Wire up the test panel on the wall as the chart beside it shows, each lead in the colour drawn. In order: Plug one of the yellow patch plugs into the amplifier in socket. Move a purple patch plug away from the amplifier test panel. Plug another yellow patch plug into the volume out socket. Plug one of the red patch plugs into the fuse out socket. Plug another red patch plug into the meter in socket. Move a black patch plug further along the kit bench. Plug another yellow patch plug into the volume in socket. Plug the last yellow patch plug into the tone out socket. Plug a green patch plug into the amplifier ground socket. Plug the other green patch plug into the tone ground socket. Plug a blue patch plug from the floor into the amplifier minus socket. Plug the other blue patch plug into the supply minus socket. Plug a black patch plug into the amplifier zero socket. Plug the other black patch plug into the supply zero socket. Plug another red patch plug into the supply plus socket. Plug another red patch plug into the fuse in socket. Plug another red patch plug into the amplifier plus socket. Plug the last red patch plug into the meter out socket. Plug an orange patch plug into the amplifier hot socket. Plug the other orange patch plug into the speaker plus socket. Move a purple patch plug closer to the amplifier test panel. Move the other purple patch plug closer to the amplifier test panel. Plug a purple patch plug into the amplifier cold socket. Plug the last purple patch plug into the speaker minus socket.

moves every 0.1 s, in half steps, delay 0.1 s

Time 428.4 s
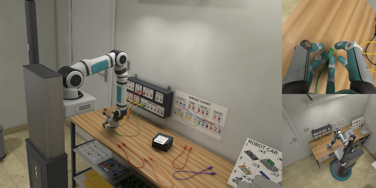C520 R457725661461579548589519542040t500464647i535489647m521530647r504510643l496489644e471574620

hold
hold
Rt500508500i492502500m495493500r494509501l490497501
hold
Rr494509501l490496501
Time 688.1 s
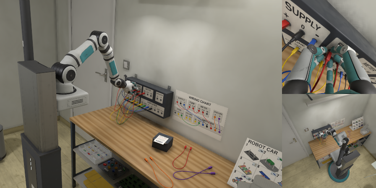C520 R503663725562546564558527423030t500478647i521494647m514519647r488520646l479490646e436548637

R499498496504500499500
R495500493508502493500l500501500
R492502490514502486500m500499500
R492504490521502481500
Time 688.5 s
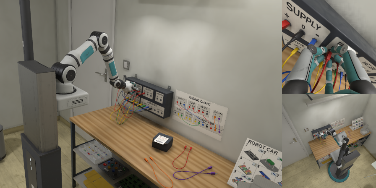C520 R502663724565538565559528425029t500478647i521494647m513518647r487518646l479492646e436550639

R494504489524502478500
R495504491520500480500m499500500
R495502493516500485500
Rm497502499
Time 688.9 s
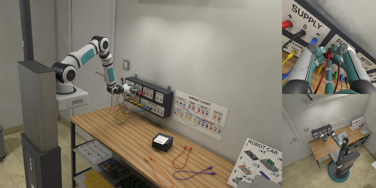C520 R501663723570519569563531429029t500478647i521494647m513517647r487518646l479492647e437559643

R499498496503500497500
hold
Rm501501501
Rm502500501
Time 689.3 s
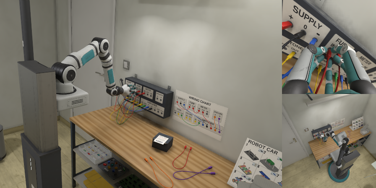C520 R501663723570517570563531429029t500478647i521494647m512518646r487518646l479492647e437559643

Rt500502500i498500500l500501500
Rt500505499i495501499m500497500r501497500l504502500
R501498497t500506500i494502500m498496500r502497501
Rt500505500i495502500r502497501l505502500
Rt500505500i495502500m497496500r503496500l505502500
Rt500505500i494502500m497496500r503495500l505502500
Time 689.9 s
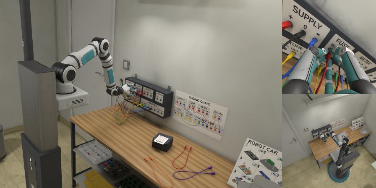C520 R501664723570517570563531429020t500484647i515495647m511515647r489516647l483494647e437560643

Rt500505500i494502500m497496500r504495500l505502500
Rt500505500i494502500m497496500r503495500l506502500
Rt500500499i499500499m497496500r501499499l501500499
Rt500509494i487504491m493490493r508489492l513503492
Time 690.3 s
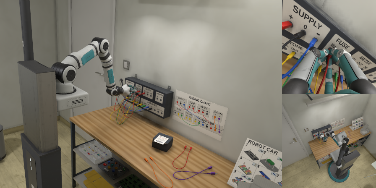C520 R501664723570517570563531429012t500488648i512497649m508512647r491513648l486496648e437559643

Rt500520486i472509478m484478480r517476479l528508479
Rt500530478i461513464m478469466r524468466l538512466
Rt500530477i460513462m479469466r524468465l538512465
Rl537510466
